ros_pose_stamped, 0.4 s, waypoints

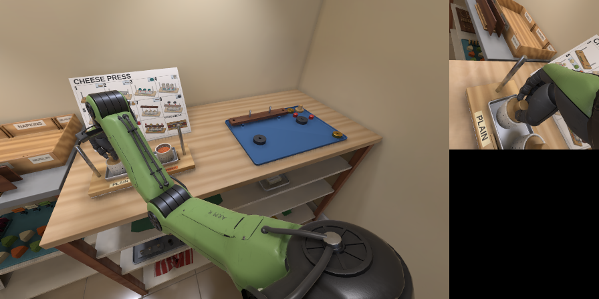R 668 -6 971, 2 -1 -100, 91 42 1, 18, tips 15 28 124, 25 61 125, 6 63 125, -10 43 56. Base. Head -38 41. Camera 117 -52 1352, 59 -46 -66, -61 -79 0
pose: {position: {x: 0.6684, y: -0.0061, z: 0.9707}, orientation: {x: 0.539, y: 0.842, z: 0.001, w: 0.013}}
gripper: {position: 0.0183}
thumb: {thumb_x: 0.0149, thumb_y: 0.0285, thumb_z: 0.1242}
index: {index_x: 0.0246, index_y: 0.0609, index_z: 0.1255}
middle: {middle_x: 0.0057, middle_y: 0.0628, middle_z: 0.1251}
ring: {ring_x: -0.0099, ring_y: 0.0432, ring_z: 0.0560}
base: {forward: 0.0000, left: 0.0000, turn_left: 0.000}
head: {pan: -0.661, tilt: 0.721}

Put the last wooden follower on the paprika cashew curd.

pose: {position: {x: 0.6683, y: -0.0062, z: 0.9712}, orientation: {x: 0.538, y: 0.843, z: 0.001, w: 0.012}}
gripper: {position: 0.0340}
thumb: {thumb_x: 0.0148, thumb_y: 0.0220, thumb_z: 0.1242}
index: {index_x: 0.0245, index_y: 0.0713, index_z: 0.1254}
middle: {middle_x: 0.0057, middle_y: 0.0712, middle_z: 0.1251}
ring: {ring_x: -0.0099, ring_y: 0.0419, ring_z: 0.0615}
head: {pan: -0.658, tilt: 0.722}
